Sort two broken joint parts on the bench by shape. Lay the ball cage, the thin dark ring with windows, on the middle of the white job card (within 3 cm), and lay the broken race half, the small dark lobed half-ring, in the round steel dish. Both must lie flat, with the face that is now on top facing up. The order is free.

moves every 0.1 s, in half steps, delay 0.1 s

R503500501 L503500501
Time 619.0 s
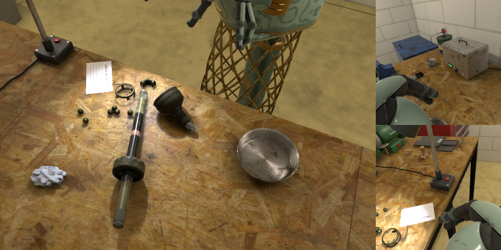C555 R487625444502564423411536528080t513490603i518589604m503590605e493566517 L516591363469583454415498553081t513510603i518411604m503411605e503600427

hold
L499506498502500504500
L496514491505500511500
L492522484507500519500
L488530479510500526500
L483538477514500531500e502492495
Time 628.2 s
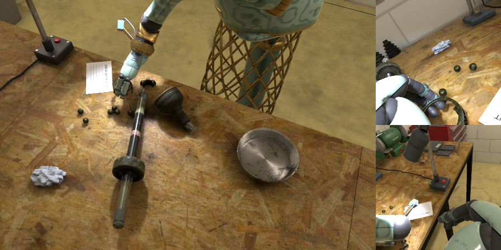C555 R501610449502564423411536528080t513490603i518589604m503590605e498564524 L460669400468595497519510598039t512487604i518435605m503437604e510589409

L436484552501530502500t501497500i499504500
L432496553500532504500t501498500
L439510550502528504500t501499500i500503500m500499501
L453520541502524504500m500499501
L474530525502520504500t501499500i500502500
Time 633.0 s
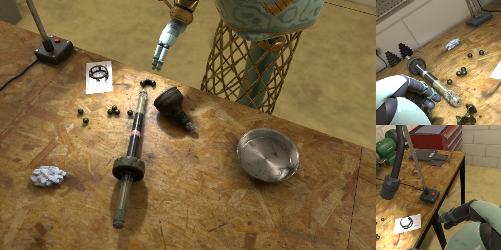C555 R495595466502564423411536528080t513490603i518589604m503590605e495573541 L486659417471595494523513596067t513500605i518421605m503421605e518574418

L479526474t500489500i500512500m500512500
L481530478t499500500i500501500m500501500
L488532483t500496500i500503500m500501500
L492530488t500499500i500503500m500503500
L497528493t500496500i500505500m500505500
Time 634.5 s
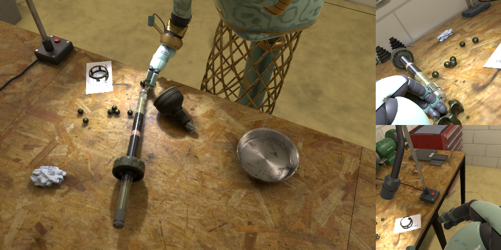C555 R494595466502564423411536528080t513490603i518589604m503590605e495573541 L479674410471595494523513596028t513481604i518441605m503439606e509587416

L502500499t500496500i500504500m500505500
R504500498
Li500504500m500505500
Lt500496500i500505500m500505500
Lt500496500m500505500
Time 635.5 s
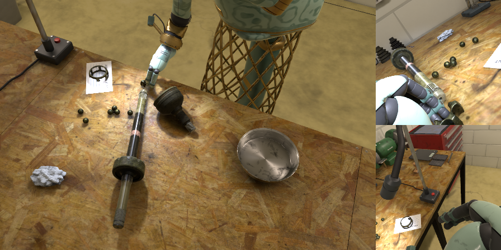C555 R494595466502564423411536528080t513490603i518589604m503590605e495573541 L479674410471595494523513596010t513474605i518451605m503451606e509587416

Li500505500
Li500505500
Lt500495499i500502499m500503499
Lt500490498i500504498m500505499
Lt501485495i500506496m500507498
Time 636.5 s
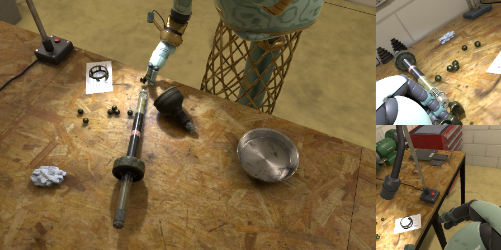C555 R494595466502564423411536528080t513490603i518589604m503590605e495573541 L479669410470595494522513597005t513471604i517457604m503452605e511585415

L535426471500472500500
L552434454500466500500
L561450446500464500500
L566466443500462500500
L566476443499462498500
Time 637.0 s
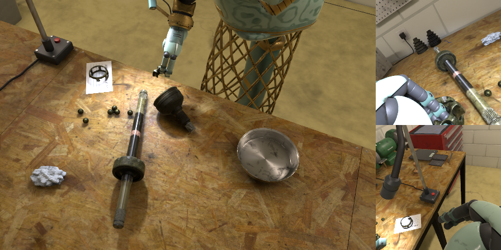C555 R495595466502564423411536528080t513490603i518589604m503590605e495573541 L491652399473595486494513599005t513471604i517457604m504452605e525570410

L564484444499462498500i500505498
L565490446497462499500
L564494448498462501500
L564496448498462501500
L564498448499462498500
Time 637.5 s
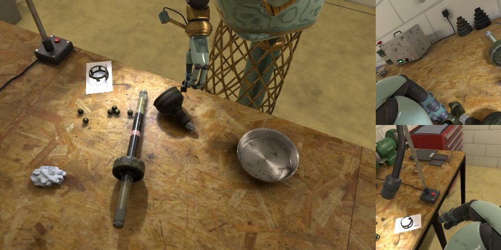C555 R495595466502564423411536528080t513490603i518589604m503590605e495573541 L509649384479595478460512591005t514471604i518457605m504452605e536567402

L564500448499462498500
L563502449497462499500
L565504450497462499500
L565506450497462499500
L566506448497462499500e534514469
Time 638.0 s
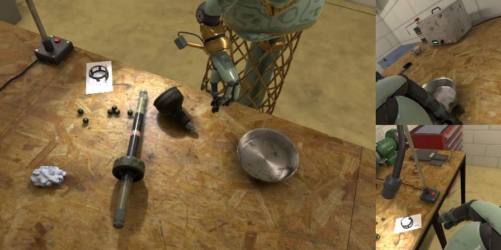C555 R495595465502564423411536528080t513490603i518589604m503590605e495573541 L526649370489595472431513571005t514471604i518457605m504452605e546567394

L570508446499462498500
L572512445499462498500
L573518444497464499500e517512485
L571522448497466499500e495506494
L563524456497472499500e477506497
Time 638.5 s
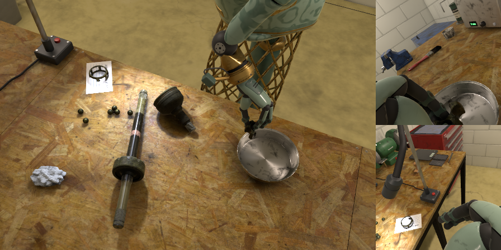C555 R495595465502564423411536528080t513490603i518589604m503590605e495573541 L545653355499596471411512543005t514471604i518457605m504452605e555571388

L549526467497478499500e468512493
L531528477497484499500t499488496i500504498m500508496e471520485
L518524487497490499500e482520484
hold
L505500502
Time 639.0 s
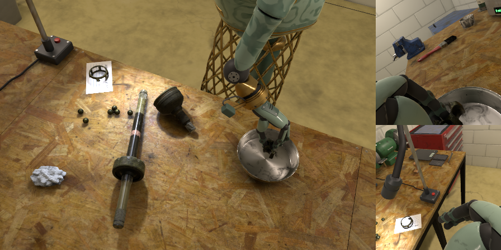C555 R495595465502564424411536528080t513490603i518589604m503590605e495573541 L555661348504595470405513528005t513471604i518456604m503452605e550574385

hold
hold
hold
hold
L500500504
hold
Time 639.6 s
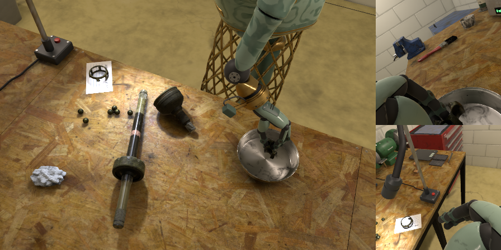C555 R495595465502564423411536528080t513490603i518589604m503590605e495573541 L555660348504595470405513528005t513471604i518456604m503452605e550574385

hold
hold
L502516504
L501532502
L501534502
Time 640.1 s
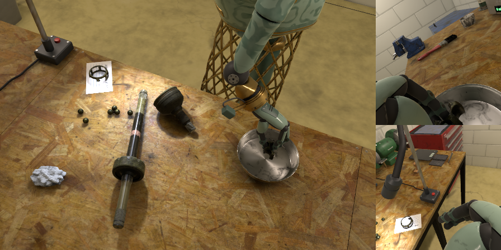C555 R495595465502564423411536528080t513490603i518589604m503590605e495573541 L555663348505595470405513528005t513471604i518456604m503452605e549576384

L501530502
L501524502
L502516504
L503508505
hold
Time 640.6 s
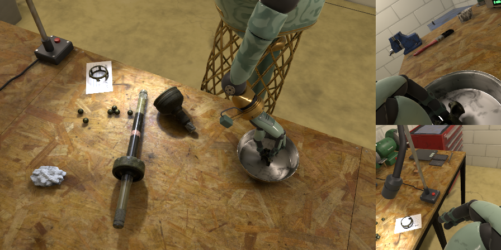C555 R495595465502564424411536528080t513490603i518589604m503590605e495573541 L555670348505595470405513528005t513471604i518456604m503452605e546582380

hold
L501498502
Lt499491497i499503499m501507497
Lt500497499i500501500m500502499
Lt500501500i500499500m500499500
Lt500502500i501498500m500498500
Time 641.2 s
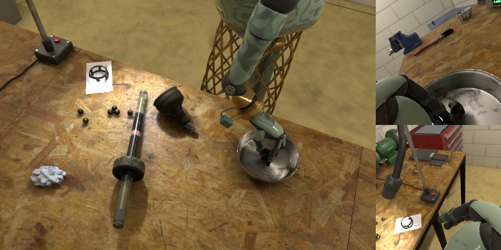C555 R495595465502564423411536528080t513490603i518589604m503590605e495573541 L555670348505595470405513528005t513472604i518456605m503452605e546582380

Lt500503500i500496500m500497500
Lt500504500i500495500m500496500
Lt500512500i500486501m500488500
Lt500508500i500487501
Li500489501
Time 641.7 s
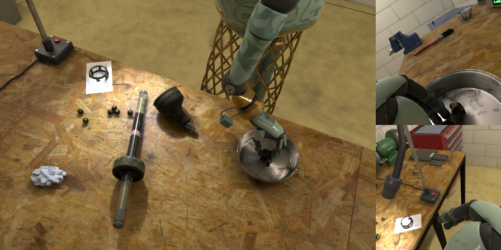C555 R495595465502564423411536528080t513490603i518589604m503590605e495573541 L555670348505595470405513528017t513477605i518450605m503446605e546582380

Lt499501500
hold
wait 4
L501498502
L501494502
L502478504
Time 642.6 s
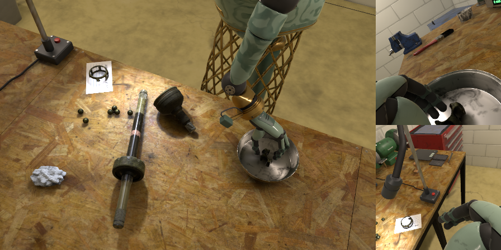C555 R495595465502564423411536528080t513490603i518589604m503590605e495573541 L555670348505595470405513528032t512483605i518439606m503438605e546582380

L503458501
L505436496
L510424482502500499500e522452538
L523442450e505472526
L535468418e501502497
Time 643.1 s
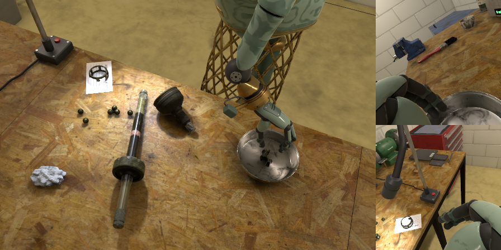C555 R495595465502564423411536528080t513490603i518589604m503590605e495573541 L556657346504596471405513528032t512483605i518439606m503438605e551572387

L536484406
L533494414
L530496431
L523494450
L511494477
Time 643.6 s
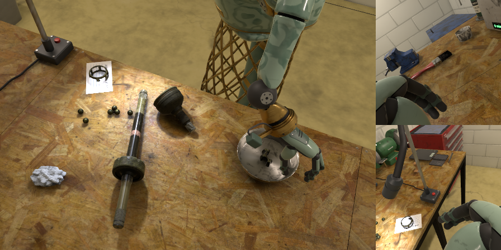C555 R495595465502564424411536528080t513490603i518589604m503590605e495573541 L564652323504596472405513528032t512483605i518439606m503438605e555577382

hold
L502500504
hold
hold
hold
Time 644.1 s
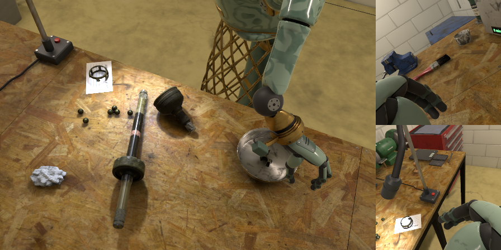C555 R495595466502564423411536528080t513490603i518589604m503590605e495573541 L565651320505596471405513528032t512483605i518439606m503438605e556578381

hold
hold
hold
hold
hold
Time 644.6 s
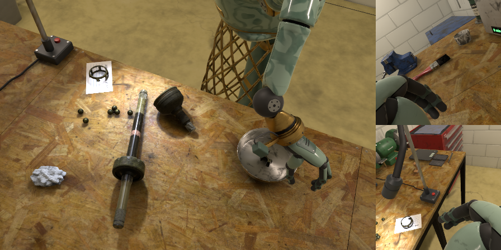C555 R495595465502564423411536528080t513490603i518589604m503590605e495573541 L566652320505596471405513528032t512483605i518439606m503438605e556578381

hold
hold
hold
L502498504
hold
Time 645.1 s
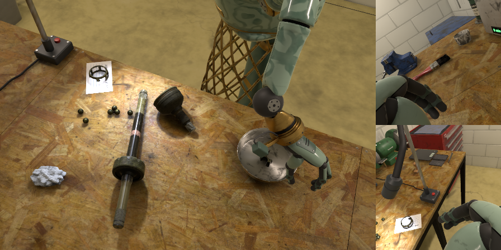C555 R495595465502564424411536528080t513490603i518589604m503590605e495573541 L566652320505596471405513528032t512483605i518439606m503438605e556579381

hold
hold
hold
hold
hold
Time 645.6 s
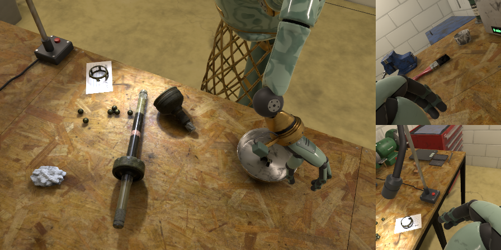C555 R495595465502564424411536528080t513490603i518589604m503590605e495573541 L566652320505596471405513528032t512483605i518439606m503438605e556578381

done
